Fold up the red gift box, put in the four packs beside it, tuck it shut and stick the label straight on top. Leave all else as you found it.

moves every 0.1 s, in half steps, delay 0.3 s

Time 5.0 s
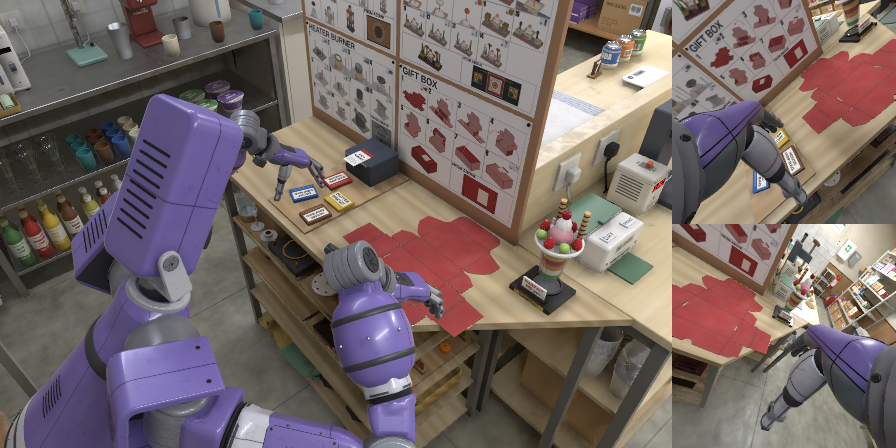C541 R524692404500600500590500543096t515488623i521606624m504606625r487607622e513684331 L470696510500600500410500457096t515512623i521394624m504394625r487393622e391695509

hold
R500502500 L500502500
Re498498497 Le495496498
R500502500e493492492 Le491490496
Re491486489 Le487486493
R500502500e489484488 L500504500e485484490
Re488484486 L500504500e482482489
Re487480485 Le482480489
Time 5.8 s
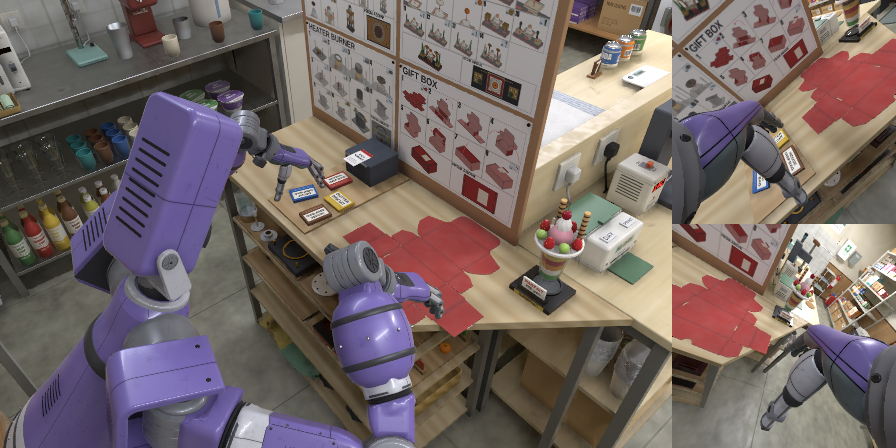C541 R524692404500600500590500543096t515488623i521606624m504606625r487607622e512683330 L470696510500600500410500457096t515512623i521394624m504394625r487393622e389693509

Re487480485 Le484480488
Re488478486 L500500500e485478490
R500500500e489480488 L500500500e488480491
Re491484492 L500500500e491486492
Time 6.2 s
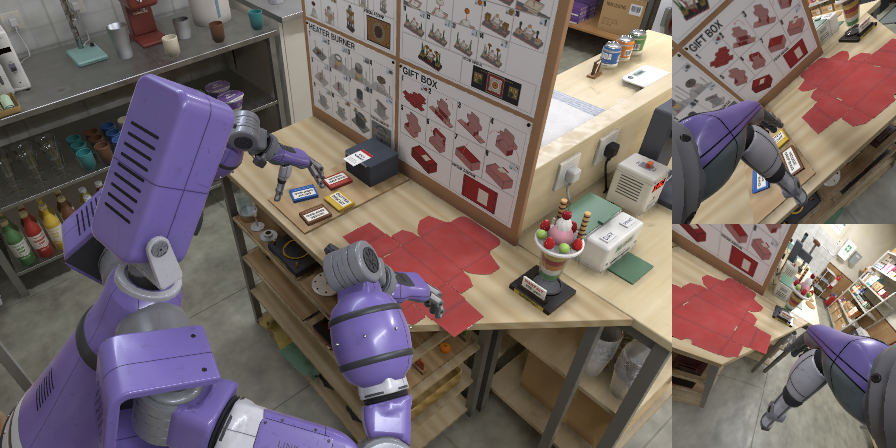C541 R524692404500600500590500543096t515488623i521606624m504606625r487607622e509679327 L470696510500600500410500457096t515512623i521394624m504394625r487393622e386689506

R500498500 L500498500e494488494
hold
hold
hold
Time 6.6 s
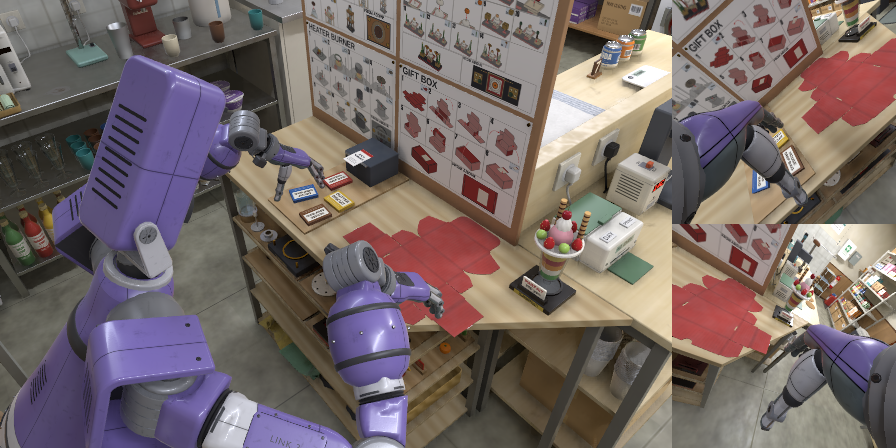C541 R524692404500600500590500543096t515488623i521606624m504606625r487607622e507675325 L470696510500600500410500457096t515512623i521394624m504394625r487393622e384686505

hold
hold
hold
B505499508
B514497524
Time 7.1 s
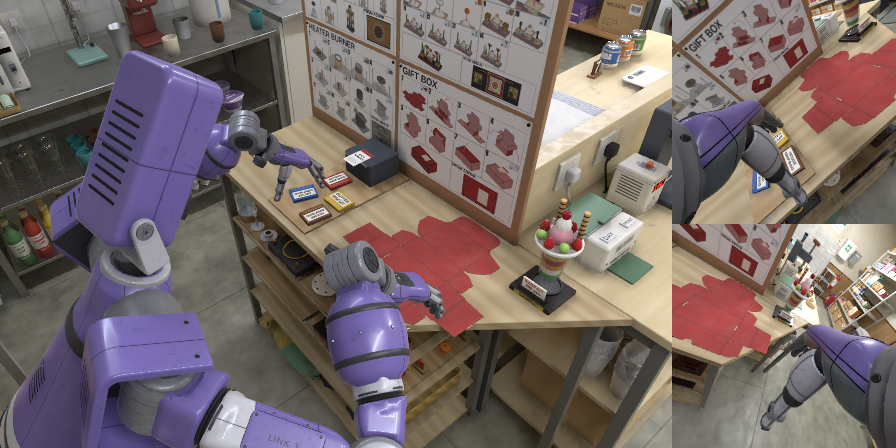C541 R524692404500600500590500543096t515488623i521606624m504606625r487607622e507675325 L470696510500600500410500457096t515512623i521394624m504394625r487393622e384686505

B525494543
B532493554
B534493556
B529494548
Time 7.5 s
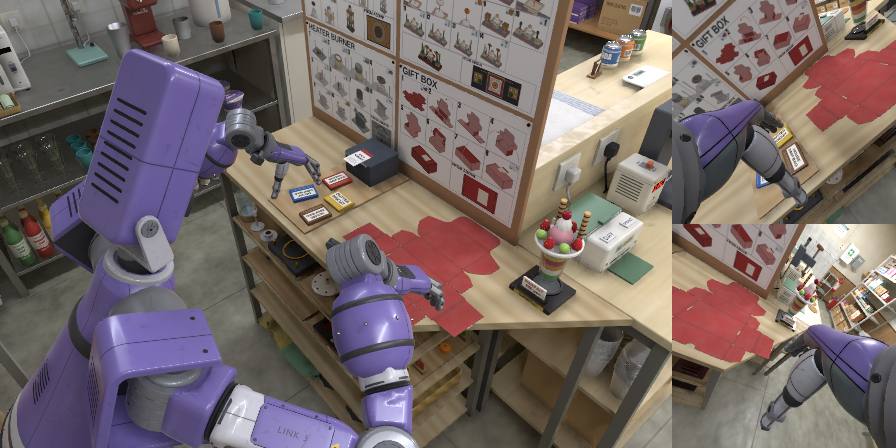C541 R527691413500600500587500548096t515488623i521606624m504606625r487607622e516675333 L466696515500600500413500451096t515512623i521394624m504394625r487393622e381686505

B520495535
B508498514
hold
hold
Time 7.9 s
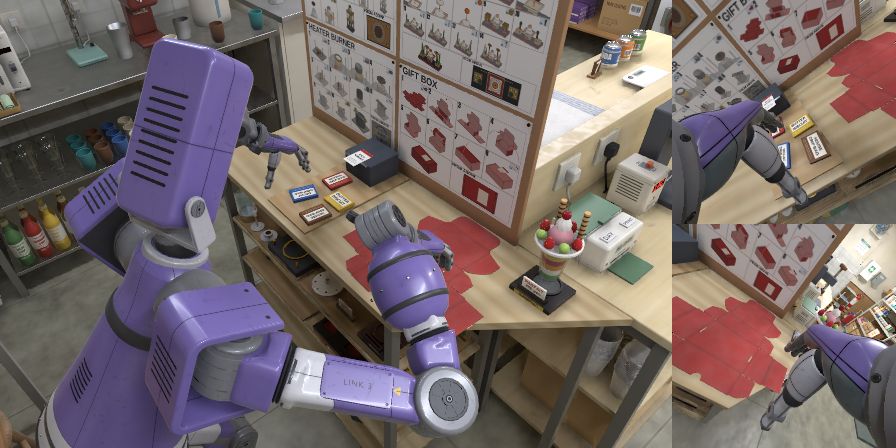C541 R535692435500600500580500560096t515488623i521606624m504606625r487607622e534675353 L460696527500600500420500440096t515512623i521394624m504394625r487393622e376686504

hold
hold
hold
hold
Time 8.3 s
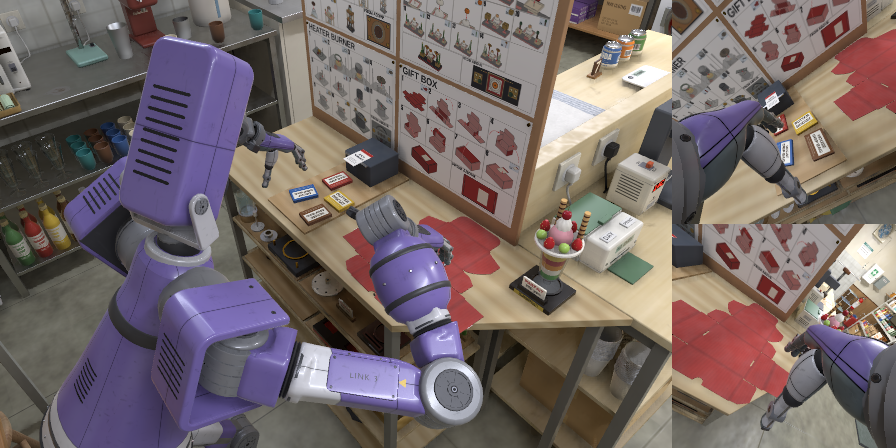C541 R534692435500600500580500560096t515488623i521606624m504606625r487607622e534675354 L459696527500600500420500439096t515512623i521394624m504394625r487393622e376686504

hold
Rt507504501i500503499m500501500
Rt537527501i501509496m500509499r500504499
Rt558557487i503525486m500522495r499513495
Rt550581467i505530479m500539483r496528485
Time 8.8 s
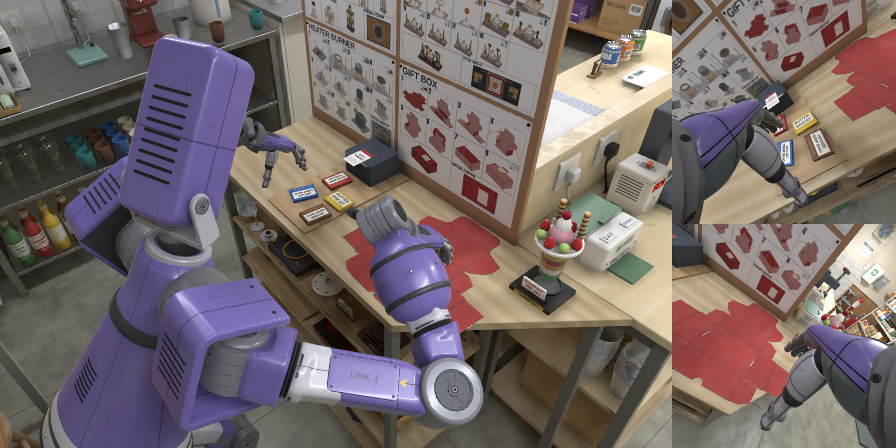C541 R534692435500600500580500560096t517489623i521606624m504606625r487607622e534675354 L459696527500600500420500439096t515512623i521394624m504394625r487393622e376686504

Rt509587453i505527478m500535479r496531480
Rt485561464i503516485
Rt480531481i501505494m501508492r498509492
Rt489509496i501503497m501500500
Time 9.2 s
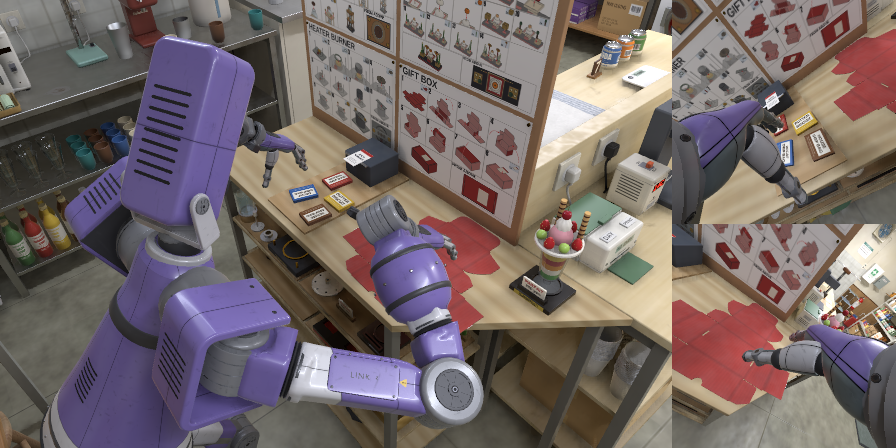C541 R534692435500600500580500560054t579571594i526635607m504645611r484634608e534675354 L459696527500600500420500439096t515512623i521394624m504394625r487393622e376686504

Rt494497506i501492507m500475518r500488510
Rt491489513i502481515m500418518r504439521
Rt484483515i502475518m501394477r507401492
Rt478483511m501421442r506414450
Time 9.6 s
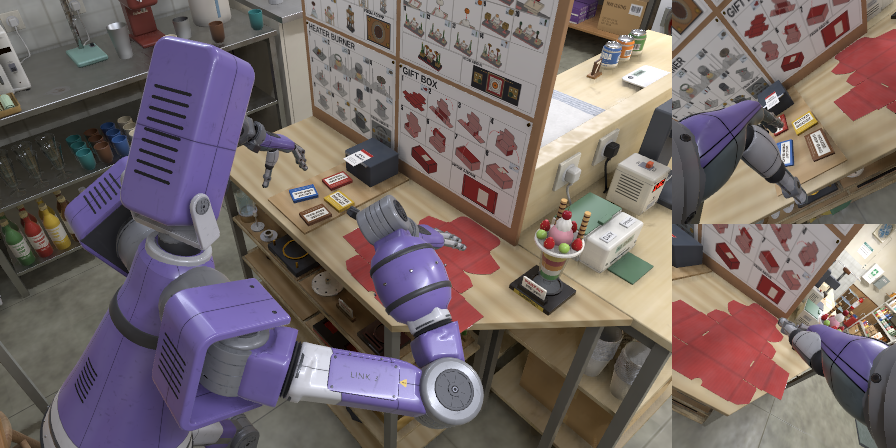C541 R534692435500600500580500560027t559600578i527640602m505646609r483640603e534675354 L459696527500600500420500439096t515512623i521394624m504394625r487393622e376686504

Rt482490505i501490505m501470445r504458440
Rt491495502i500493503r501494464
Rt496497502m500501493
Rt500497501r500501497
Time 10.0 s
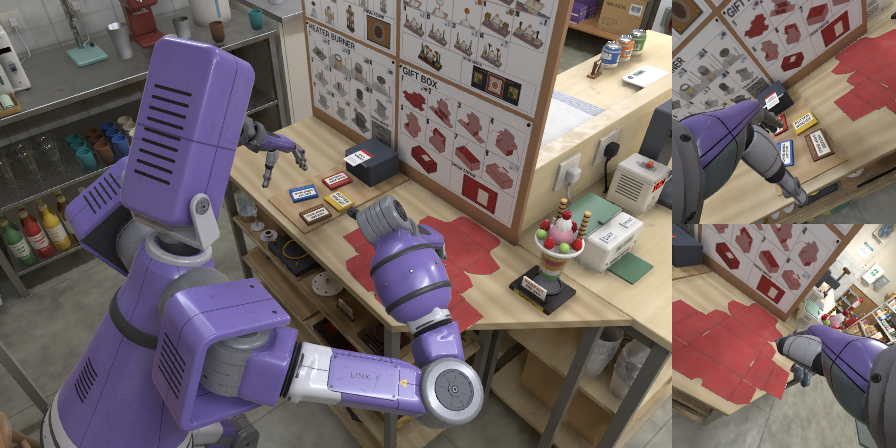C541 R534692435500600500580500560000t535582594i529615619m505539571r490536571e534675354 L459696527500600500420500439096t515512623i521394624m504394625r487393622e376686504

Lm500502500
Rr500500499 Li498500500m500519499r500511501
Li496500500m500544485r500542494
Li495500500m501555462r502563467
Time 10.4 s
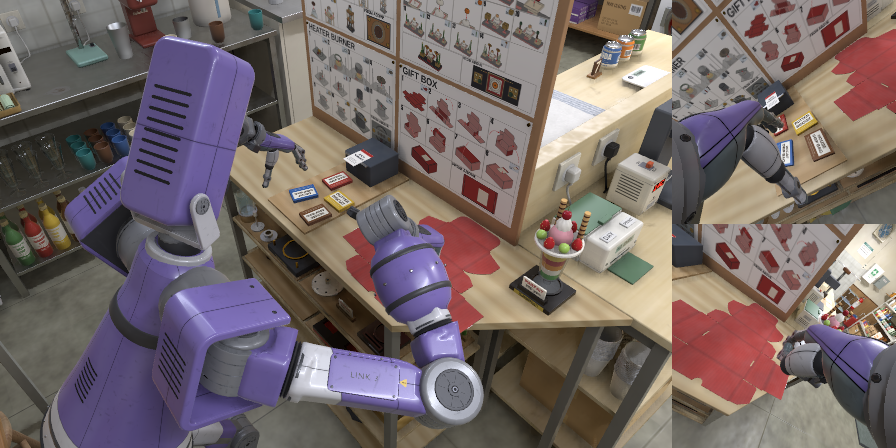C541 R534692435500600500580500560000t533579595i529610621m505540564r490538559e534675354 L459696527500600500420500439096t515512623i521394624m504394625r487393622e376686504

Lm502541456r503550448
Li498500500m502517469r503523456
Lm501504488r501504479
Lm500501494r500500492
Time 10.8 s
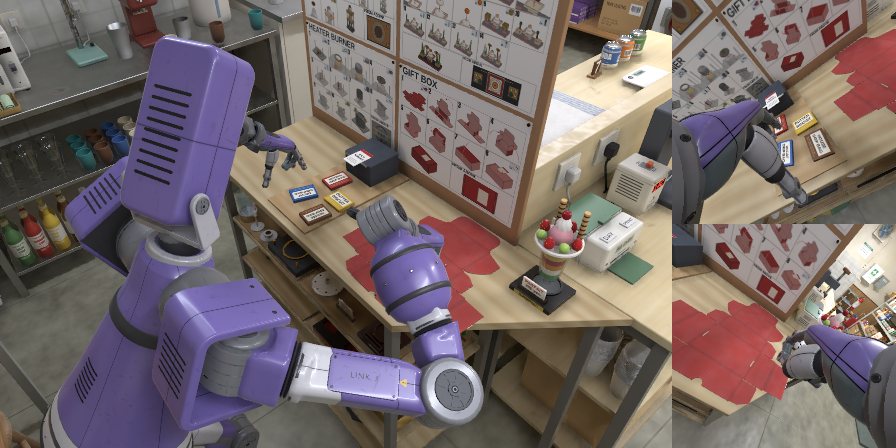C541 R534692435500600500580500560000t533578595i529610621m505540564r490538559e534675354 L459696527500600500420500439073t515512623i516395624m505453591r489457590e376686504

Lm500500496
R498500501
R495504503502500503500
R487510510506500510500
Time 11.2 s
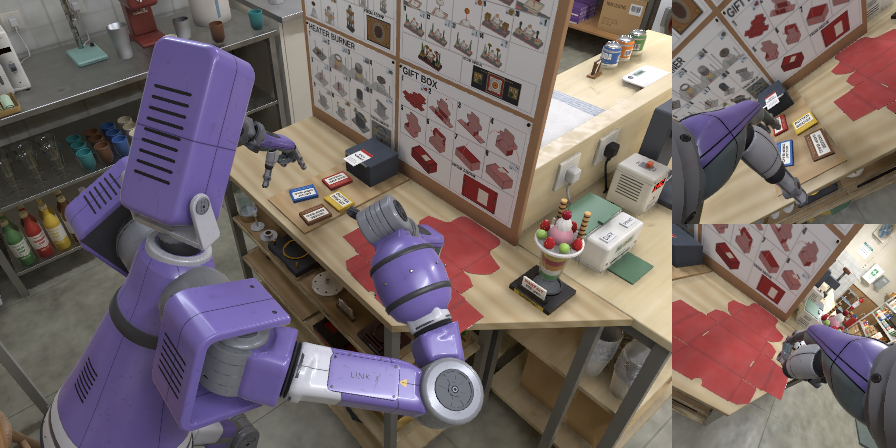C541 R534692435500600500580500560000t533578595i529610621m505540564r490538559e534675354 L459696527500600500420500439072t515512623i515395624m506457576r490460567e376686504

R477514515508498518500e499506494
R466518521512498525500e499502494
R457520526517500534500e497506490
R446522530520502544500e495512491
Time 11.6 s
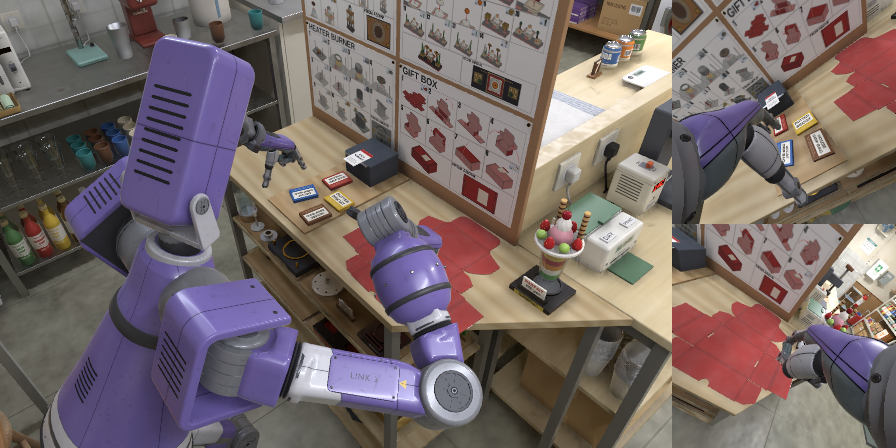C541 R531694437493600503579504561000t533578595i529610621m505540564r490538559e534676354 L459696527500600500420500439072t515512623i515394624m506456575r490460567e376686504

R435518532520504553500e494514490
R426512535522508563500e493516488
R424502536524512571500e492516486
R421492535523518581500e491518484
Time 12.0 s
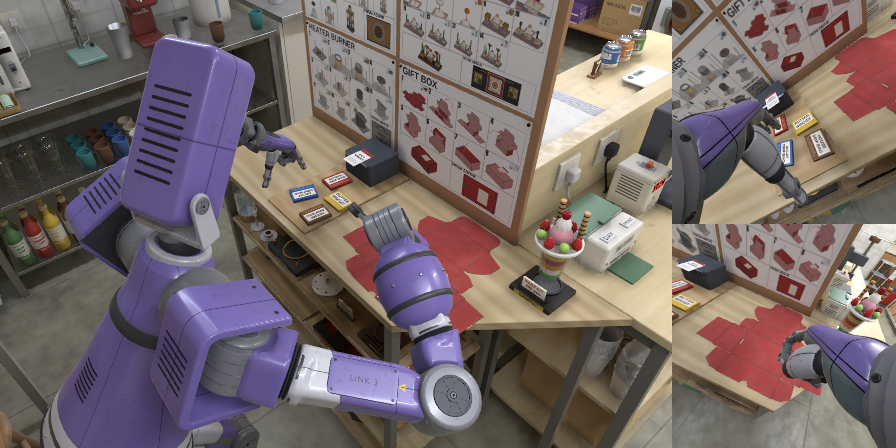C541 R519698444464592516576520561000t533578595i529610621m505540564r490538559e533678352 L459696527500600500420500439072t515512623i515394624m506456575r490460567e376686504

R424476536521524594500e490520483
R436460536518530602500e489520481
R452448536515536613500e488522479
R478438535510540620500e487522477
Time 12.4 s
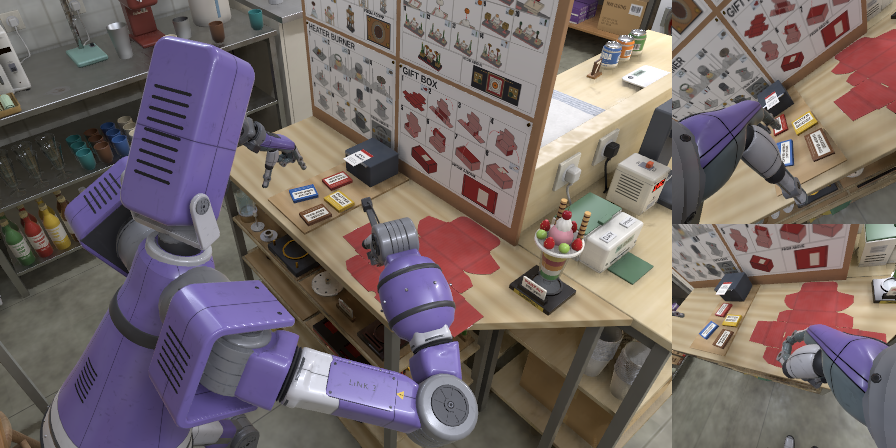C541 R501694452424555535564551558000t533578595i529610621m505540564r490538559e531682349 L459696527500600500420500439072t515512623i515394624m506456575r490460567e376686504

R509430536506546630500e486522478
R542430534505548631500e486518480
R570430531504548633500e488514484
R594428528506546632500e492510491
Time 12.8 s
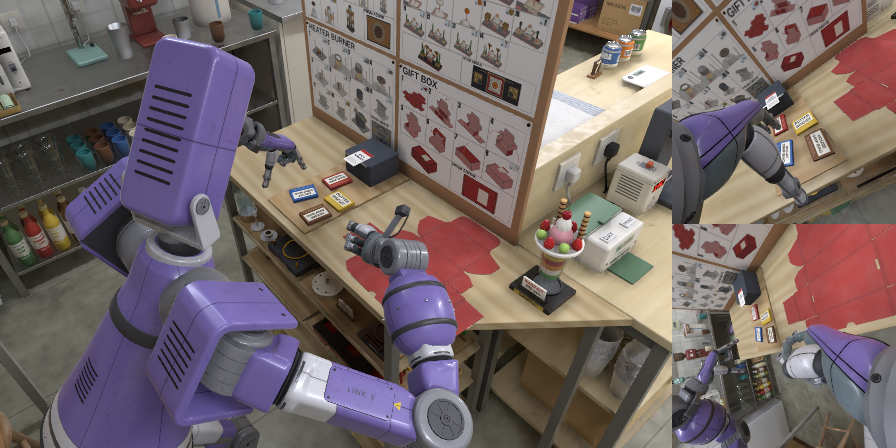C541 R495679461423481561519584551000t533578595i529610621m505540564r490538559e529686345 L459696527500600500420500439072t515512623i515394624m506456575r490460567e376686504

R610426521509546626500e498502497
R619434511510544620500e501498502
R621450503513542617500e505492504
R623472495511544618500e507490508
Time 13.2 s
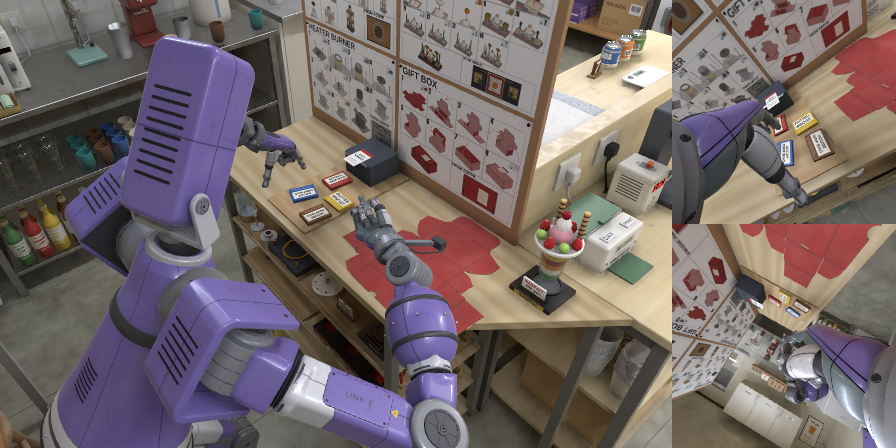C541 R516662467491434575459571558000t533578595i529610621m505540564r490538559e527687343 L459696527500600500420500439072t515512623i515394624m506456575r490460567e376686504

R615502488505542612500
R602532482502540609500
R591554474501542607500
R584578469497546609500
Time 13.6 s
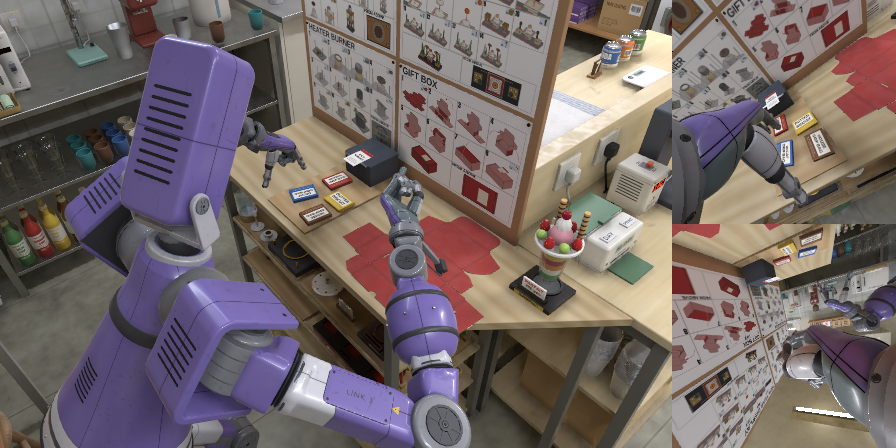C541 R544657466563454562440522577000t533578595i529610621m505540564r490538559e529685344 L459696527500600500420500439072t515512623i515394624m506456575r490460567e376686504

R574592465495548606500e507490517
R570604461496552608500e507490521
R562606456499556604500e506496527
R547606453499560604500e504502532
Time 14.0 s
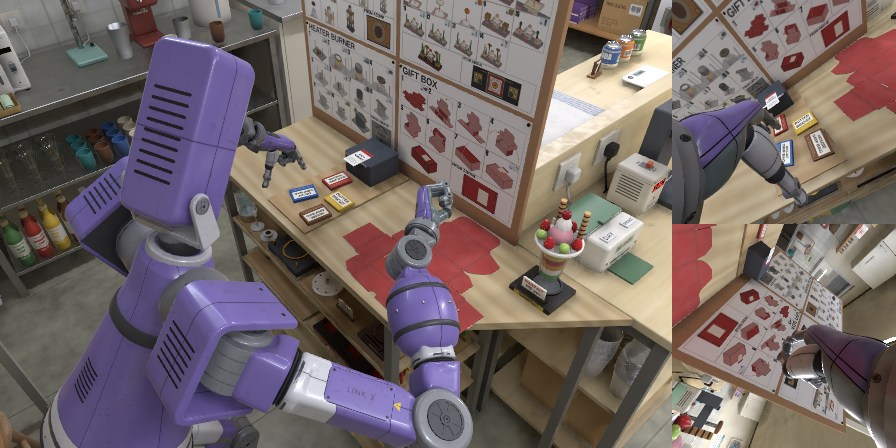C541 R563674459592518536467484593000t533578595i529610621m505540564r490538559e530684347 L459696527500600500420500439072t515512623i515394624m506456575r490460567e376686504

R526596453500562598500e504502532
R508586457498560591500e504500532
R490570462496552578500e502500529
R480556468495548572500e501502527
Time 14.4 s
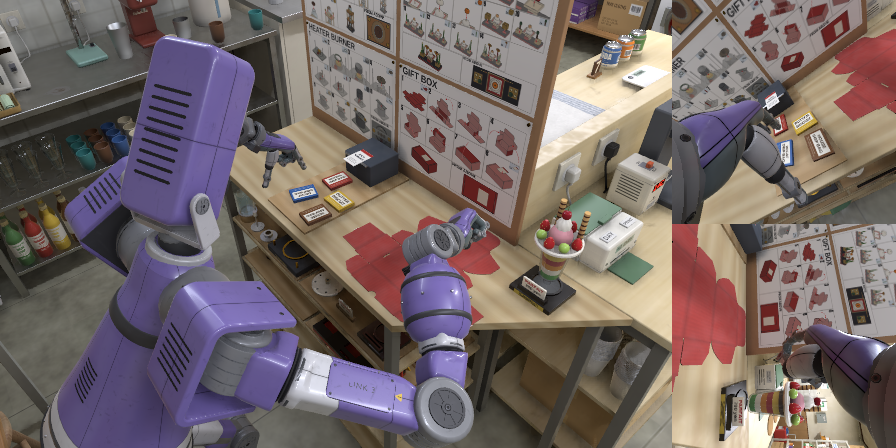C541 R572698448561579501523480595000t533578595i529610621m505540564r490538559e531684353 L460696527500600500420500439072t515512623i515394624m506456575r490460567e376686504

R474542474493542561500e500502525
R471532477493534552500e500500521
R474520482494528542500
R479514487494520531500
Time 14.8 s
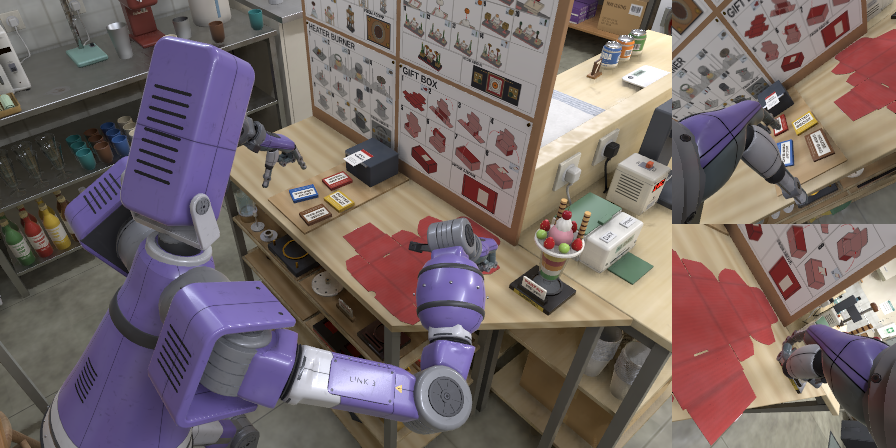C541 R567712440511598485559506581000t533578595i529610621m505540564r490538559e531684358 L459696527500600500420500439072t515512623i515394624m506456575r490460567e376686504

R483510491496514521500
R491504496498508513500
hold
R500500500
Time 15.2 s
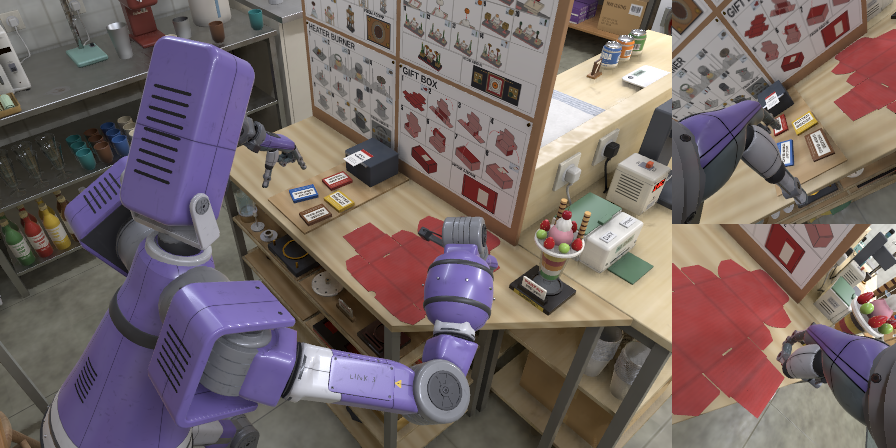C541 R561715437484597482567524570000t533578595i529610621m505540564r490538559e531685360 L459696527500600500420500439072t515512623i515394624m506456575r490460567e376686504

hold
hold
R499522503 L539512487497500504500t500495501i500505501
R501542506 L579522474493502508500t500489502i500510502
R504542507497500499500 L599526467494502510500t500488501i500512501
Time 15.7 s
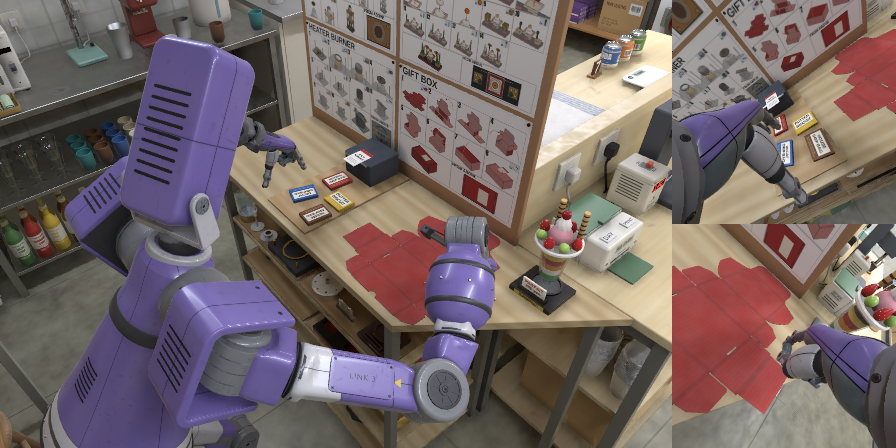C541 R560715437482597482568526569000t533578595i529610621m505540564r490538559e531685361 L459696527500600500420500439072t515512623i515394624m506456575r490460567e376686504

R503524505 L599524467494502510500t500487500i500513500
R498510501500500500500 L596524467493502508500t500490500i500511500
L595526465493502508500t500496500i500505500
L598528466493502508500t500498500
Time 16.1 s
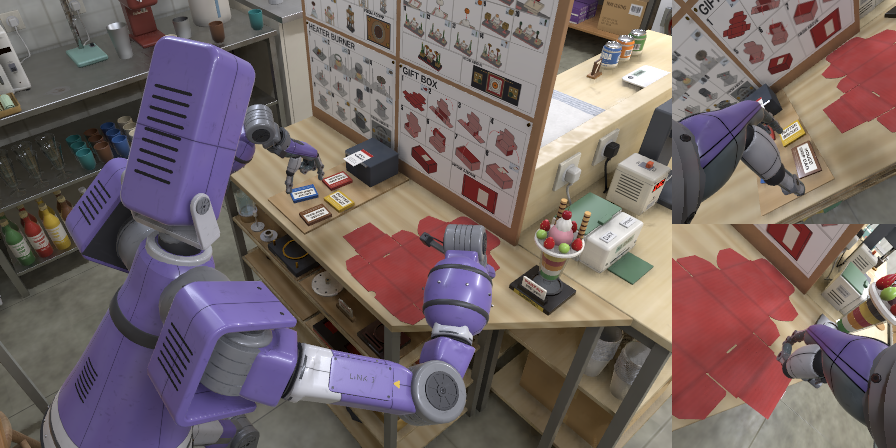C541 R561722438482596481568526569000t533578595i529610621m505540564r490538559e529687362 L478701521493600495420492440051t515499625i515409625m506456575r490460566e397689507

R501500502 L597526468493500508500t500489500i500510500m500500498r500500498
L596526467493500508500t500499500i500502500m500500499r500500499
L596528467493502508500t500495500i500506500
L588534469495502507500t500503500i500496500m500500501r500500501
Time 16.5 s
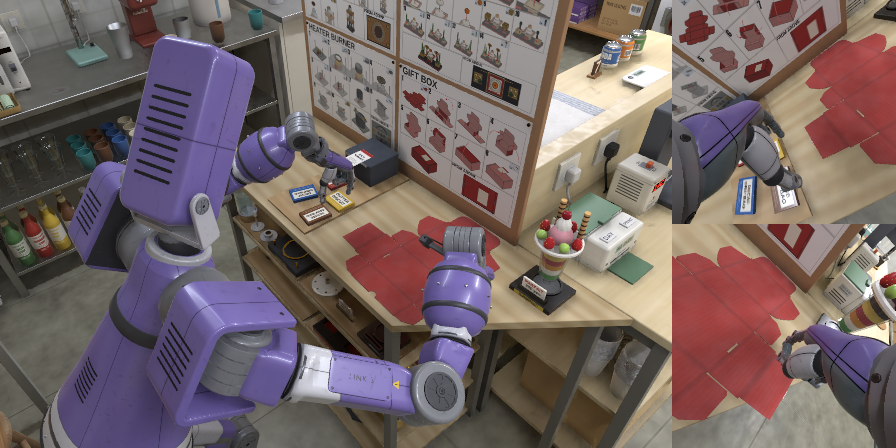C541 R560723438482597481568526569000t533578595i529610621m505540564r490538559e529688361 L497706514486598490420483442041t515492625i515416626m506456574r490460566e419691503

L578544475497502506500
L551554485497500504500t500502500
L526558492
L508548498
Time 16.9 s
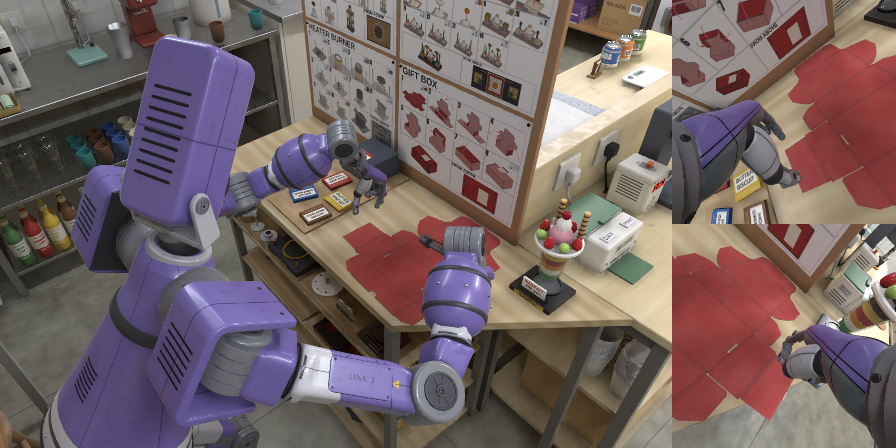C541 R561723438482597481568526569000t533578595i529610621m505540564r490538559e529688362 L516713507479597486421475444039t515490625i515417626m506456574r490460566e437689497

L504530500
L503514501
hold
L500502500
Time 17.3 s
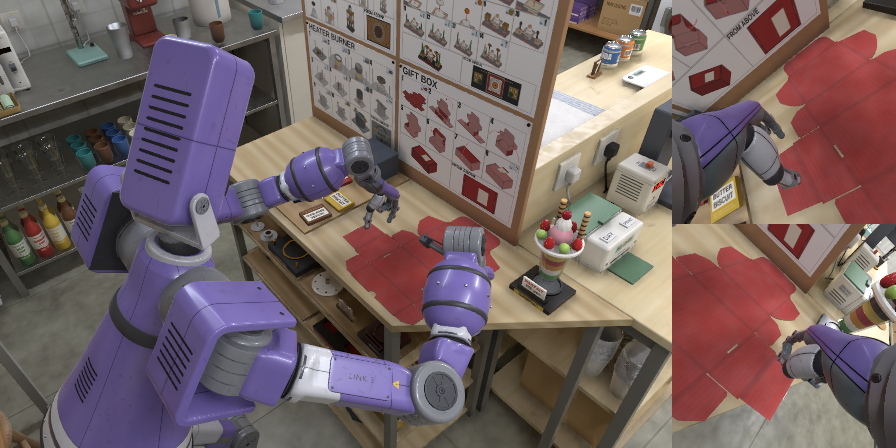C541 R560723438482597481568526569000t533578595i529610621m505540564r490538559e529688362 L519723506479597485421474444040t515491625i515416626m506456574r490460566e439691494

hold
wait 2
R498512501 L501512497
R497524499 L502524495
R497530499 L500528496
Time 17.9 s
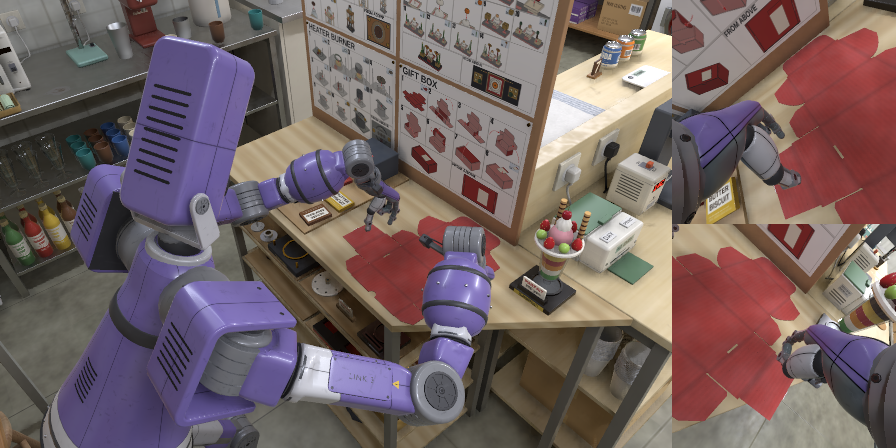C541 R560723438482597481568526569000t533578595i529610621m505540564r490538559e529688362 L520723506479597485421474444040t515491625i515416626m506456574r490460566e439692494

R496526500 L500522496
R492518502 L498516492
R488510502 L497510486
R482508501 L497506483
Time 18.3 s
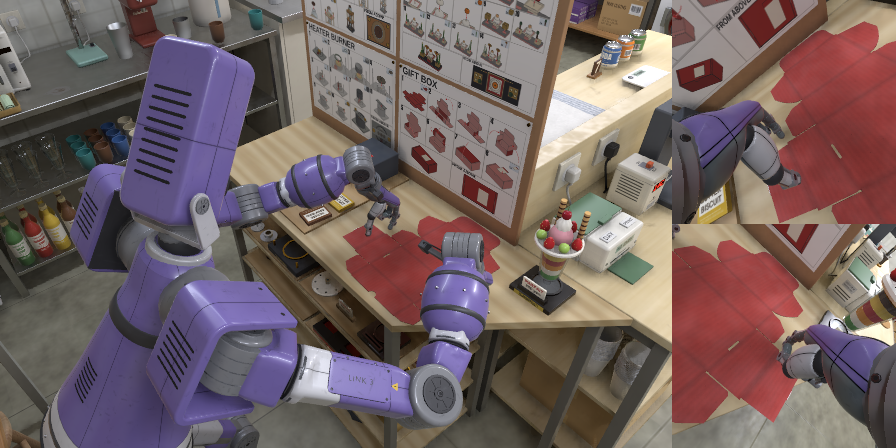C541 R560728438482596481568526569000t533578595i529610621m505540564r490538559e528690361 L520728505479597485421474444040t515491625i515416626m506456574r490460566e438694493

R477506499 L494506481
R468506493i501497501 L478506478
R460506481 L460506474i500501500
R454506475497498502500i501495502e497504467 L450506473
